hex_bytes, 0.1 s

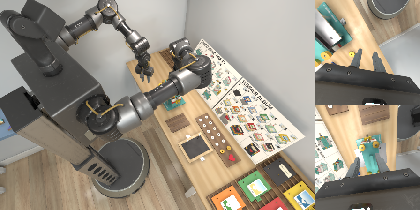R 97 815 673, 0 100 0, -90 0 -44, 46. L -112 874 773, 0 100 0, -95 0 33, 32. Base. Camera 1027, -3 84 54, 100 4 0

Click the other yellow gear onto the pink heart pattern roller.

7F78038048008008009607FE80B801800800800B63800800867
